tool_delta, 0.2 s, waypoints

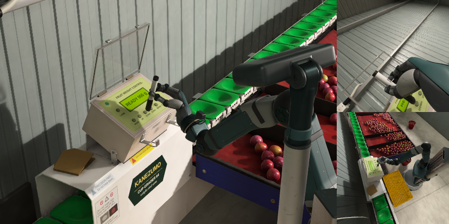R -60 744 1538, -91 -40 9, 18 -19 97, 11, tips 15 34 124, 22 60 125, 4 60 124. Camera 973, -1 47 88, 100 2 0

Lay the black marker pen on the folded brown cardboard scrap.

R505479515503481498489t501516495i499489496m500494497
